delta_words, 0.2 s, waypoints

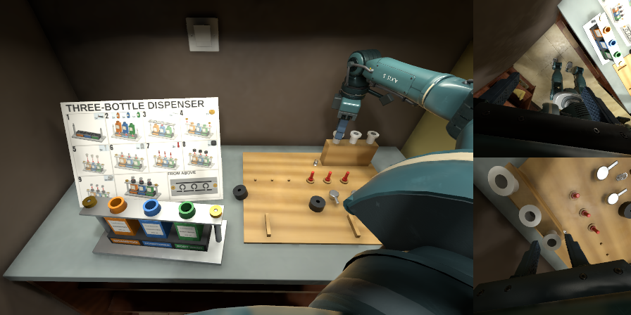R 327 400 582, 1 100 -1, -40 0 -92, 44. L -381 2 17, 0 100 0, 82 0 58, 110. Base. Head -35 41. Camera 544, 0 66 75, 100 0 0

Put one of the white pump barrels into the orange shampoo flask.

R right 1 down 3 tipaway 0 L right 0 B500500500 E501500
